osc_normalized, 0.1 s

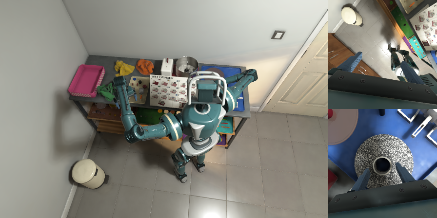R 309 -372 62, 10 -30 -95, -95 -30 -1, 72. L 294 393 518, 0 0 -100, 0 -100 0, 110. Base. Camera -458 485 1578, 48 -22 -85, -48 -88 -4

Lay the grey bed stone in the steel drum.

[0.004, -0.007, -0.044, -0.002, 0.009, 0.000, -0.31, 0.000, 0.000, 0.000, 0.000, 0.000, 0.000, -1.00, 0.000, 0.000, 0.000]
